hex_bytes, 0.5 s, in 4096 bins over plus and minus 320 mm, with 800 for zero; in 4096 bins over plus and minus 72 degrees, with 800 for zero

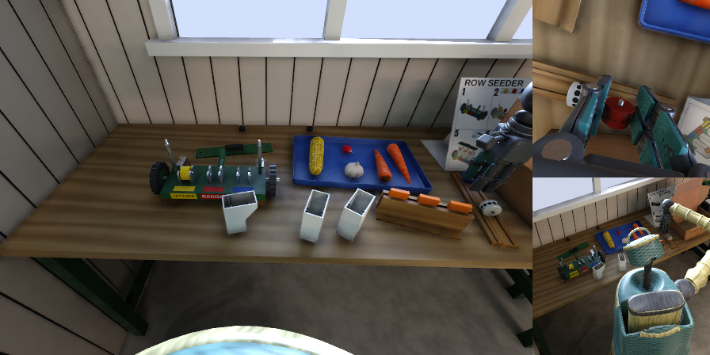R 565 422 457, -1 100 1, 20 -1 98, 35. Base. Camera 495, 0 67 74, 100 0 0

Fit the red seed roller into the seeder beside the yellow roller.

ADD71A6A77A580C7C8C1A800800800
